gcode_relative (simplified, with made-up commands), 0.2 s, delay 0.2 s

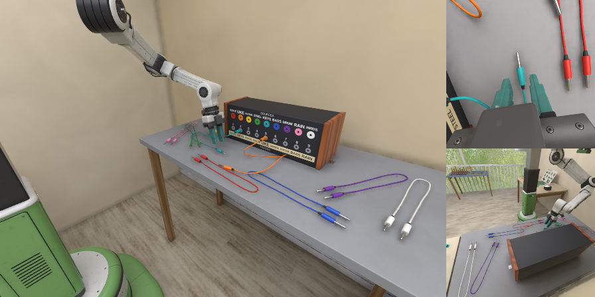R 635 -173 902, -4 -26 -96, -99 14 0, 30. Base. Camera 4 -770 1289, 67 60 -45, 66 -75 -3

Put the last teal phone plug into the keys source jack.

G91 G1 X-0.3 Y-0.2 Z-13.5
